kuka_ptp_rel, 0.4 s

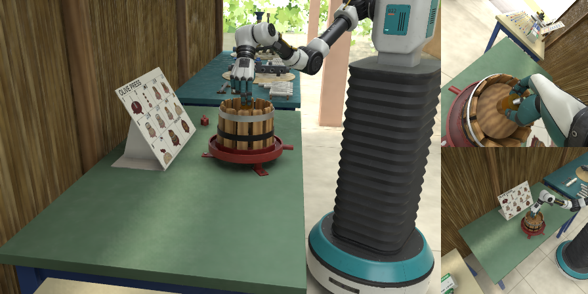R joints 49 13 73 29 -88 -29, 642 -280 212, 0 0 -100, 87 49 0, 30, tips 16 23 124, 24 68 125, 7 69 125, -11 42 56, -22 41 51. Torso joints 368. Base. Camera 1734 495 560, -72 -59 -36, -63 78 0

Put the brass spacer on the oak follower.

PTP_REL {A1 -0.03, A2 -0.06, A3 0.05, A4 -0.05, A5 -0.02, A6 0.04}
GRIP(46.2)
SET_thumb({thumb_x -1.1, thumb_y -25.1, thumb_z 3.4})
SET_index({index_x 1.3, index_y 19.2, index_z 2.3})
SET_middle({middle_x 0.8, middle_y 17.2, middle_z 2.5})
SET_ring({ring_x 0.2, ring_y -1.2, ring_z 2.2})
SET_little({little_x -0.5, little_y -1.0, little_z 0.7})
